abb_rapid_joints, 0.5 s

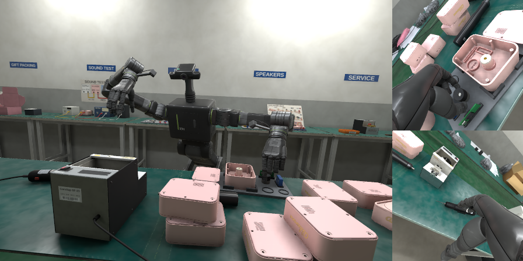R joints 136 36 -85 97 86 -86 53, 572 -112 234, 0 0 -100, 98 18 0, 96, tips 15 -12 123, 21 106 124, 4 106 125, -13 107 122, -28 104 102. L joints 99 87 -74 99 89 -60 3, 535 472 39, 0 0 -100, -98 17 0, 18, tips 15 -24 125, 15 -69 126, 6 -44 74, -10 -40 66, -21 -39 59. Torso joints 101. Base. Camera 1221 432 303, -93 -32 -17, -33 94 5
T_ROB_R: MoveAbsJ [136.0,36.2,-84.9,97.4,86.4,-85.7,52.6], vmax, fine, tool0;
T_ROB_R: g_MoveTo 96.0;
T_ROB_R: Set_thumb [15.0,-12.1,123.1];
T_ROB_R: Set_index [21.1,105.7,124.2];
T_ROB_R: Set_middle [3.9,106.4,125.3];
T_ROB_R: Set_ring [-12.5,106.7,121.6];
T_ROB_R: Set_little [-28.2,104.4,102.2];
T_ROB_L: MoveAbsJ [98.8,86.8,-73.8,99.2,89.1,-60.0,2.7], vmax, fine, tool0;
T_ROB_L: g_MoveTo 18.0;
T_ROB_L: Set_thumb [14.8,-23.5,124.7];
T_ROB_L: Set_index [14.9,-69.5,125.7];
T_ROB_L: Set_middle [6.4,-43.7,74.3];
T_ROB_L: Set_ring [-9.6,-40.2,66.0];
T_ROB_L: Set_little [-21.4,-39.5,59.4];
Set_torso [100.9];
Set_base [0.0,0.0,0.0];

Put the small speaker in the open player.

T_ROB_R: Set_thumb [14.9,-12.0,123.1];
T_ROB_R: Set_index [21.1,105.6,124.2];
T_ROB_R: Set_middle [3.9,106.3,125.3];
T_ROB_R: Set_ring [-12.6,106.7,121.6];
T_ROB_R: Set_little [-28.2,104.3,102.2];
T_ROB_L: g_MoveTo 0.0;
T_ROB_L: Set_thumb [16.4,-43.0,120.1];
T_ROB_L: Set_index [17.4,-50.1,121.1];
T_ROB_L: Set_middle [6.4,-43.7,71.3];
T_ROB_L: Set_ring [-9.6,-40.2,63.5];
T_ROB_L: Set_little [-21.4,-39.5,57.4];
Set_base [0.1,0.0,0.0];
